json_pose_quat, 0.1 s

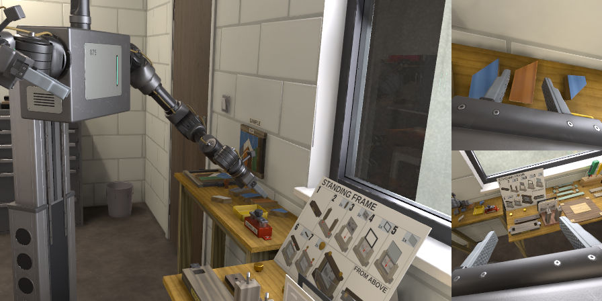R 348 -509 481, 75 44 -50, 54 -84 7, 110. L 601 352 56, 60 42 -68, 57 -82 0, 57. Base. Camera 871 -1220 558, -25 94 -21, 96 27 5
{"right": {"position": [0.348, -0.509, 0.481], "rotation": [0.115, -0.825, -0.261, -0.488], "gripper": 0.110}, "left": {"position": [0.601, 0.352, 0.056], "rotation": [0.118, -0.875, -0.275, -0.380], "gripper": 0.057}, "base": [0.000, 0.000, 0.000]}

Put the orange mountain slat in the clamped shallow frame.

{"right": {"position": [0.349, -0.509, 0.481]}, "left": {"position": [0.604, 0.354, 0.048]}}
